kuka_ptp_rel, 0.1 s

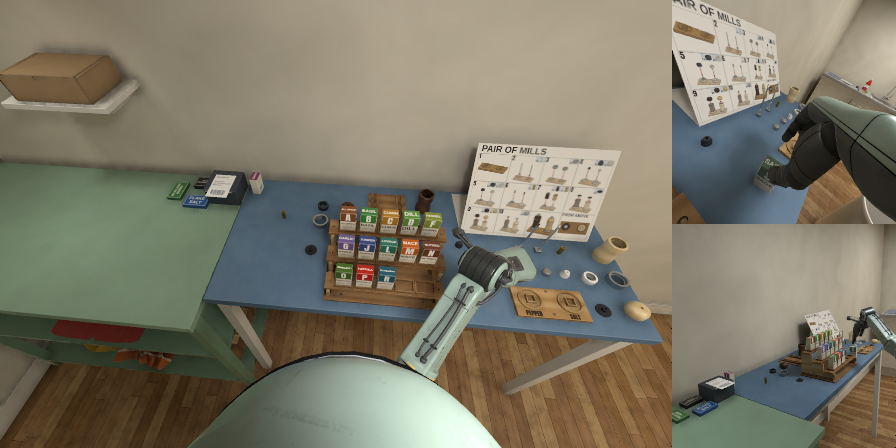R joints 36 12 112 -17 -77 37, 544 -381 126, 29 -9 -95, 29 -94 18, 31, tips 19 22 149, 20 90 150, 8 53 89, -13 48 79. Torso joints 693. Base. Head 5 50. Camera 106 6 808, 64 5 -77, 8 -100 0

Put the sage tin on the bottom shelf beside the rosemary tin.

PTP_REL {A1 -0.93, A2 -0.06, A3 -0.63, A4 -2.54, A5 -0.16, A6 3.17}
